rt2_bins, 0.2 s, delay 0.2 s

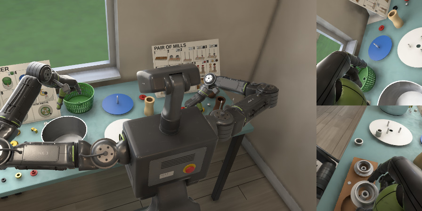R 324 -286 66, -42 5 -91, 14 99 0, 32, tips 15 14 124, 15 77 125, 6 45 62, -10 43 56, -22 42 51. L 384 290 297, 7 6 -100, -62 79 0, 72, tips 15 12 123, 16 -105 124, 6 -44 74, -10 -40 66, -21 -39 60. Base. Camera -544 293 1079, 68 -29 -67, -34 -94 6

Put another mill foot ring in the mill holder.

0 126 126 125 129 127 132 210 128 128 128 128 128 128 128 128 128 128 128 128 128 128 128 128 128 128 128 128 128 65 128 128 128 128 128 128 128 128 128 128 128 128 128 128 128 128 128 128
